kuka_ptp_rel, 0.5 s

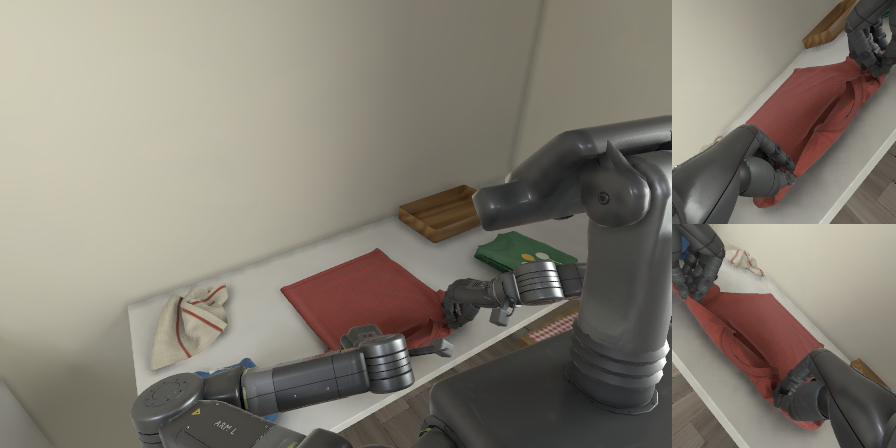R joints 69 61 -72 140 -145 65 -123, 423 -139 42, 15 8 -99, 89 43 17, 0, tips 15 42 125, 21 47 125, 6 53 126, -12 47 122, -28 49 109. L joints 78 38 -86 144 24 -99 87, 392 79 42, 17 -2 -99, -97 15 -17, 0, tips 14 -41 125, 23 -53 126, 1 -49 127, -13 -47 121, -27 -49 110. Torso joints 174. Base. Camera -69 292 675, 81 -28 -51, -35 -93 -5

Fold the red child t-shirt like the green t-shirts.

R: PTP_REL {A1 -0.96, A2 0.06, A3 -0.62, A4 0.28, A5 -1.21, A6 0.12, A7 0.29}
R: SET_index({index_x 0.2, index_y 0.7, index_z 1.1})
L: PTP_REL {A1 -0.96, A2 0.08, A3 -0.73, A4 -0.06, A5 -0.83, A6 0.58, A7 -0.10}
